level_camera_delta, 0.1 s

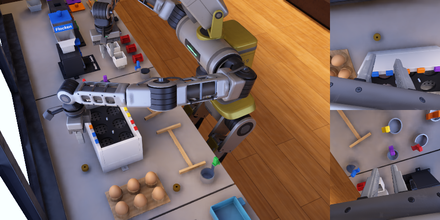R -243 848 1164, -2 100 6, -94 0 -33, 26. L -294 908 767, 0 100 0, -10 0 100, 39. Base. Camera 1070, 0 71 70, 100 0 0

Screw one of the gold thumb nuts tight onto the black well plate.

R500500500 L494538477499474500500 B500500500
